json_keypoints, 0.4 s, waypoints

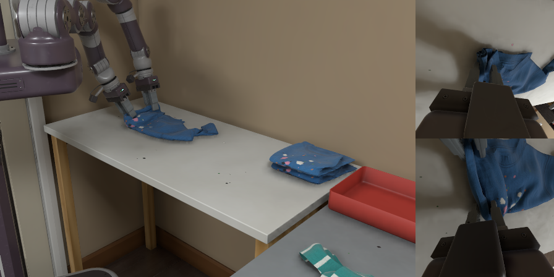R 350 271 42, 43 -7 -90, 39 -88 26, 28. L 456 323 40, 10 -24 -97, 39 -88 26, 26. Base. Camera -8 -1360 624, 36 85 -38, 92 -39 0
{"right": {"points": [297.8, 279.6, 150.1, 340.5, 292.5, 36.1, 359.4, 250.1, 48.5]}, "left": {"points": [443.7, 351.6, 155.4, 465.0, 302.7, 45.5, 447.3, 343.1, 33.6]}, "base": [0.0, 0.0, 0.000]}

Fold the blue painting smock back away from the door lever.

{"right": {"points": [292.7, 292.1, 192.2, 329.7, 317.2, 78.3, 349.0, 273.7, 85.2]}, "left": {"points": [440.0, 361.9, 198.5, 454.9, 325.7, 82.8, 436.6, 367.1, 76.5]}, "base": [-0.2, 0.2, 0.000]}
